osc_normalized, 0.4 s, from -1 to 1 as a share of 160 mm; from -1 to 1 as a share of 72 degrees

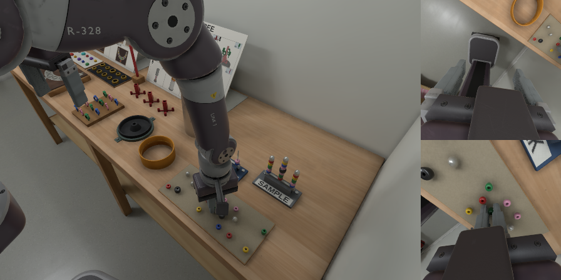R 370 -397 22, 0 0 -100, 65 -76 0, 11. L 346 -54 293, 0 0 -100, 0 -100 0, 94. Base. Camera 50 -518 592, 66 27 -70, 37 -93 -1

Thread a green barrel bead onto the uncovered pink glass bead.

[0.000, 0.001, 0.073, 0.001, 0.001, -0.003, 0.81, 0.000, 0.000, 0.000, 0.000, 0.000, 0.000, -1.00, 0.000, 0.000, 0.000]
